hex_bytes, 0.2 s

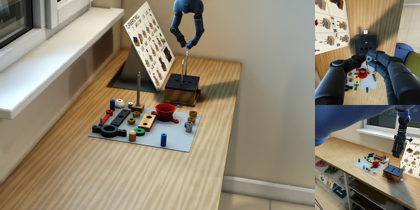R 146 589 1842, 4 100 -2, 96 -5 -27, 3, tips 0 -15 176, 15 10 178, -15 11 178. Base. Camera 814, 2 42 91, 100 -6 0

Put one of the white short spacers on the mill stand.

9367B784C7E6813747FFF800800800800800800800800800800801803
